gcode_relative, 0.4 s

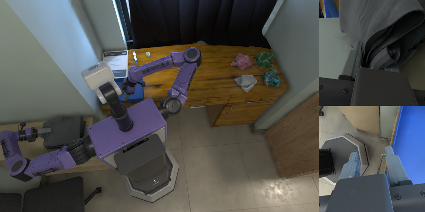R 363 -61 159, 3 57 -82, 100 -4 0, 45. L 415 470 72, -7 -86 -51, 12 50 -86, 33. Base. Camera -318 -15 1179, 43 -19 -88, -47 -88 -4

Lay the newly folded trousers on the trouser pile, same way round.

T2 G91 G1 X1.1 Y11.0 Z2.8 A1.5 B-0.5 C-0.1 S34.1
